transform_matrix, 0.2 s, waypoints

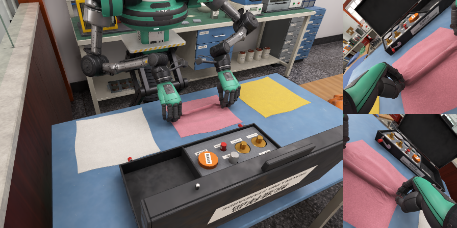R 412 -82 15, 2 -1 -100, 100 3 2, 0, tips 17 46 121, 21 60 125, 5 59 124, -12 55 122, -27 58 109. L 418 145 15, 3 -1 -100, -100 7 -3, 0, tips 18 -44 122, 23 -58 126, 5 -53 124, -12 -52 122, -27 -54 110. Base. Camera 1025 -368 546, -72 33 -61, 41 91 1
right matrix: -0.025 1.000 0.016 0.412 1.000 0.025 -0.007 -0.082 -0.008 0.016 -1.000 0.015; gripper: 0.000; thumb: 0.017 0.046 0.121; index: 0.021 0.060 0.125; middle: 0.005 0.059 0.124; ring: -0.012 0.055 0.122; little: -0.027 0.058 0.109
left matrix: -0.071 -0.997 0.028 0.418 -0.997 0.071 -0.008 0.145 0.006 -0.028 -1.000 0.015; gripper: 0.000; thumb: 0.018 -0.044 0.122; index: 0.023 -0.058 0.126; middle: 0.005 -0.053 0.124; ring: -0.012 -0.052 0.122; little: -0.027 -0.054 0.110
base: 0.000 0.000 0.000

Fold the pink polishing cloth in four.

right matrix: -0.025 1.000 0.012 0.412 1.000 0.026 -0.009 -0.082 -0.009 0.012 -1.000 0.039; thumb: 0.019 0.069 0.109; index: 0.020 0.043 0.118; middle: 0.005 0.052 0.121; ring: -0.012 0.054 0.122; little: -0.027 0.057 0.110
left matrix: -0.071 -0.997 0.024 0.418 -0.997 0.071 -0.006 0.145 0.004 -0.025 -1.000 0.039; thumb: 0.019 -0.069 0.109; index: 0.020 -0.038 0.117; middle: 0.005 -0.047 0.121; ring: -0.012 -0.051 0.122; little: -0.027 -0.053 0.110
